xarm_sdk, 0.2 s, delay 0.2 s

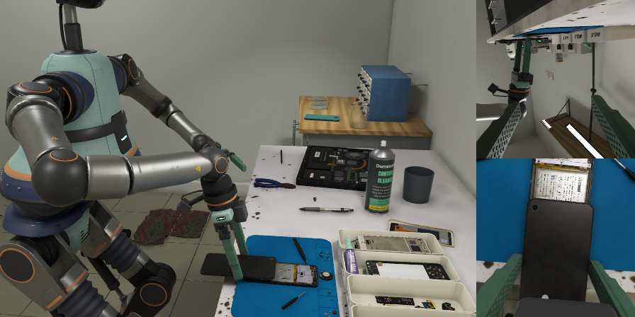R 481 -260 30, 24 1 -97, -2 -100 -2, 76. L 403 81 102, 48 -87 -1, 87 49 -1, 80. Camera 588 -1067 563, -13 93 -35, 99 13 -1
right.set_servo_cartesian([481.3, -259.6, 29.6, -178.9, -14.1, -1.4])
right.set_gripper_position(803)
left.set_servo_cartesian([403.1, 81.4, 101.5, -120.9, 89.4, 178.1])
left.set_gripper_position(850)

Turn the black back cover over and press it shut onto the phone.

right.set_servo_cartesian([519.6, -257.4, 33.3, -181.1, -15.9, -0.8])
right.set_gripper_position(720)
left.set_servo_cartesian([402.8, 81.4, 101.3, -123.8, 89.4, 175.3])
